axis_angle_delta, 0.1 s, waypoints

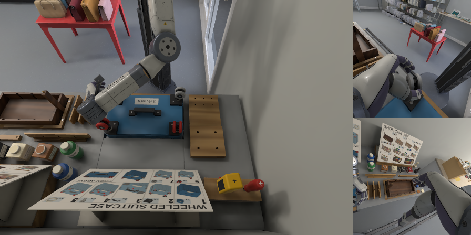R 446 68 465, 0 0 -100, 100 0 0, 96, tips 15 -12 123, 21 106 124, 4 106 125, -13 107 122, -28 104 102. L 419 227 96, -73 -14 -67, -19 98 0, 55, tips 15 -13 124, 24 -83 125, 6 -83 125, -10 -40 65, -22 -39 59. Base. Camera 618 762 723, -38 -30 -87, -63 78 1

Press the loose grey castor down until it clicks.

right position: 0.0 -0.1 -0.1
left position: 0.0 0.0 1.1; rotation: 0.12 0.86 -0.50 0.1; gripper: 5.3; thumb: 0.0 -0.5 -0.1; index: 0.0 0.3 0.0; middle: 0.0 0.3 0.0; ring: 0.0 0.0 0.0; little: 0.0 0.0 0.0
base: 0.0 0.0 0.0
